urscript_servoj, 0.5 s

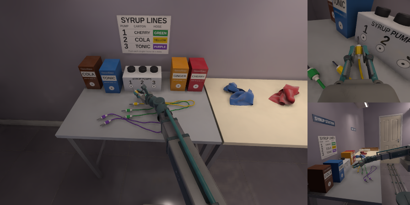R joints -16 82 90 44 80 -28 84, 778 313 891, 71 67 -21, 70 -68 21, 19. Torso joints 530. Base. Head 2 44. Camera 37 173 1523, 72 3 -70, 4 -100 0
servoj([-0.2747, 1.4325, 0.090, 0.044, 1.3878, -0.4805, 1.4575])
rq_move(204)
set_torso([0.530])
set_base([0.000, 0.000, 0.0000])
set_head([0.0364, 0.7734])

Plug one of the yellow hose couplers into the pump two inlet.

servoj([-0.4012, 1.4315, 0.079, 0.032, 1.9265, 0.0412, 1.1000])
rq_move(255)
set_head([0.0375, 0.7735])
